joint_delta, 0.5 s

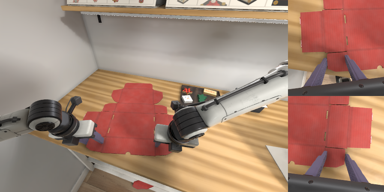R joints 110 26 -126 128 71 -58 114, 373 -89 19, 24 6 -97, -12 -99 -9, 59. L joints 59 62 -71 131 64 -82 67, 391 218 20, 23 -9 -97, 1 -100 10, 59. Torso joints 397. Base. Head 0 42. Camera 154 0 493, 74 0 -67, 0 -100 0

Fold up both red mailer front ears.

R529603505503591596343499 L533545526456667559387499 T499 B500500500 E501500
